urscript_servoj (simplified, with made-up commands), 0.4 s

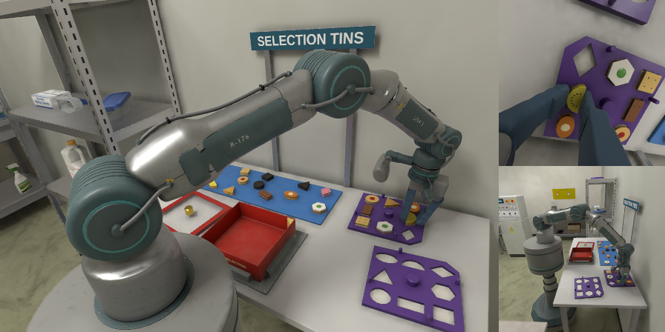R joints 44 69 58 7 57 -39, 550 -465 22, 1 14 -99, 16 98 14, 23. Torso joints 231. Base. Camera -234 -356 611, 80 37 -48, 36 -93 -11
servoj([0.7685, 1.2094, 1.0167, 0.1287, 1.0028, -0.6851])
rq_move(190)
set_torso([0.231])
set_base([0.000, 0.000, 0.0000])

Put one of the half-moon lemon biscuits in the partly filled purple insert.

servoj([0.7695, 1.1976, 1.0206, 0.1278, 1.0121, -0.6847])
rq_move(147)
set_base([0.000, 0.000, -0.0002])
